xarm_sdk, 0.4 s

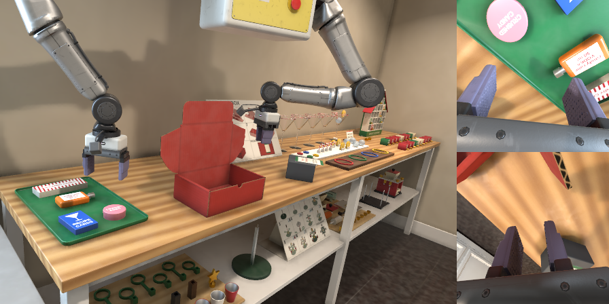R 57 -129 1036, 0 0 -100, 99 -10 0, 30. L -19 426 968, 0 0 -100, 54 84 0, 84. Base. Camera -892 542 1281, 84 -47 -26, -46 -88 11
right.set_servo_cartesian([56.8, -129.0, 1035.8, -179.9, -0.3, 84.1])
right.set_gripper_position(269)
left.set_servo_cartesian([-18.6, 425.6, 967.5, 179.8, 0.2, 147.6])
left.set_gripper_position(758)
base.move(0.0, 0.0, 0.0)

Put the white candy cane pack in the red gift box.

right.set_servo_cartesian([102.3, -120.2, 1052.9, -180.0, -0.2, 106.3])
left.set_servo_cartesian([54.7, 499.8, 960.1, 179.5, -0.1, 128.6])
left.set_gripper_position(760)
base.move(0.0, 0.1, 0.0)
